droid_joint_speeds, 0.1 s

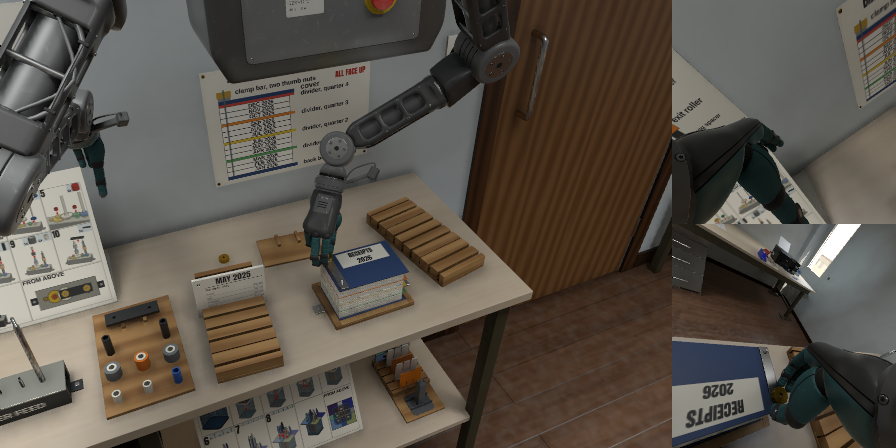R joints 19 36 -93 99 59 -47 -79, 89 -50 112, 2 2 -100, -75 66 0, 26, tips 18 29 124, 22 69 125, 7 70 126, -10 42 56. L joints -54 35 13 134 18 -45 22, 284 348 296, 0 0 -100, -100 0 0, 96, tips 15 12 123, 21 -106 124, 4 -106 125, -13 -107 122. Torso joints 681. Base. Camera -777 295 915, 73 -31 -61, -39 -92 0

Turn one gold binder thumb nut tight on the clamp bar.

[0.47, -0.63, -0.50, -0.34, 0.14, -1.04, -1.21, 0.76, 0.000, 0.000, 0.000, 0.008, -0.016, 0.001, 0.000, 0.000, 0.000, 0.000, 0.000, 0.000, 0.02, -0.01, -0.03, 0.00, -0.02, -0.01, 0.01, 0.00, 0.000, 0.000, 0.000, 0.000, 0.000, 0.000, 0.000, 0.000, 0.000, 0.000, 0.000, 0.000, 0.000, 0.000, 0.003, 0.00]
